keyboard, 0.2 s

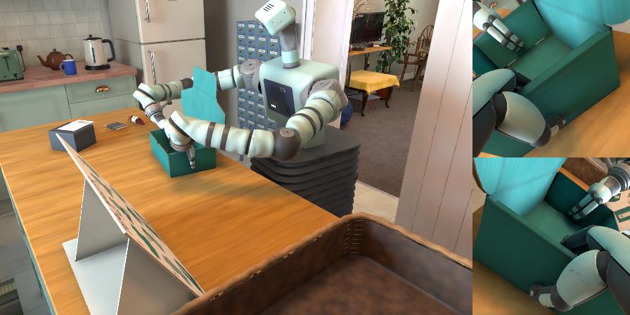R -245 493 1232, 26 96 1, 42 -11 -90, 32, tips 13 21 104, 17 69 106, 4 63 105. L -147 497 1027, 23 97 7, 43 -4 -90, 3, tips 15 -36 101, 17 -51 105, 4 -52 103. Base. Camera 522, -1 41 91, 100 1 0

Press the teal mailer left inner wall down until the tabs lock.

R> a1 f2 w2 k1 x16 thumb 0 5 -1 index 0 -4 -1 middle 0 -3 -1 L> x3
